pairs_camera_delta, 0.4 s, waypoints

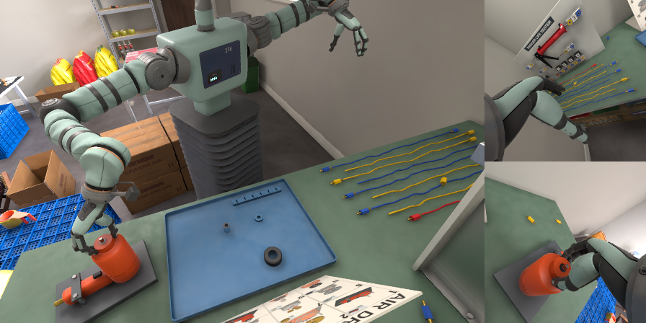R -318 185 544, 11 76 64, -70 52 -50, 33, tips 11 17 104, 20 63 105, 5 62 105. L 331 -356 762, 10 76 64, -67 -42 61, 81, tips 13 10 103, 18 -89 104, 3 -90 105. Base. Camera 609, -10 -76 -64

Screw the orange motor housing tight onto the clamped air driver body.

R: position x=+1 y=-1 z=-1 rotation rx=+1.7 ry=+12.6 rz=+11.1 grip=-15 thumb thumb_x=+5 thumb_y=+13 thumb_z=-3 index index_x=-1 index_y=-7 index_z=-1 middle middle_x=+0 middle_y=-7 middle_z=-2 | L: position x=+1 y=+0 z=+0 | base forward=+0 left=+0 turn_left=+0.0
